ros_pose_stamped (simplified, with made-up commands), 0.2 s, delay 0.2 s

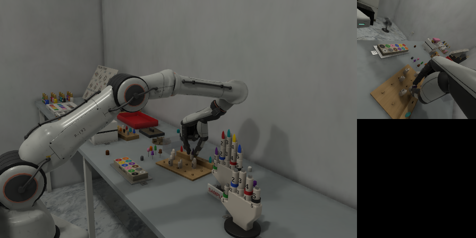R 682 -153 71, 0 7 -100, -2 100 7, 0, tips 20 51 176, 24 80 178, 9 62 97, -14 57 87, -30 58 78. Base. Camera -328 -705 508, 82 50 -26, 53 -85 2
pose: {position: {x: 0.6819, y: -0.1531, z: 0.0713}, orientation: {x: -0.008, y: 0.999, z: 0.033, w: 0.000}}
gripper: {position: 0.0000}
thumb: {thumb_x: 0.0202, thumb_y: 0.0512, thumb_z: 0.1756}
index: {index_x: 0.0235, index_y: 0.0801, index_z: 0.1776}
middle: {middle_x: 0.0091, middle_y: 0.0621, middle_z: 0.0972}
ring: {ring_x: -0.0136, ring_y: 0.0568, ring_z: 0.0866}
little: {little_x: -0.0298, little_y: 0.0576, little_z: 0.0778}
base: {forward: 0.0000, left: 0.0000, turn_left: 0.000}

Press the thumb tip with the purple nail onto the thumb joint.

pose: {position: {x: 0.6481, y: -0.1886, z: 0.1514}, orientation: {x: 0.103, y: 0.994, z: 0.031, w: 0.004}}
thumb: {thumb_x: 0.0243, thumb_y: 0.0681, thumb_z: 0.1706}
index: {index_x: 0.0257, index_y: 0.0629, index_z: 0.1715}
middle: {middle_x: 0.0091, middle_y: 0.0623, middle_z: 0.0908}
ring: {ring_x: -0.0145, ring_y: 0.0584, ring_z: 0.0802}
little: {little_x: -0.0303, little_y: 0.0593, little_z: 0.0729}
base: {forward: -0.0001, left: 0.0001, turn_left: 0.000}
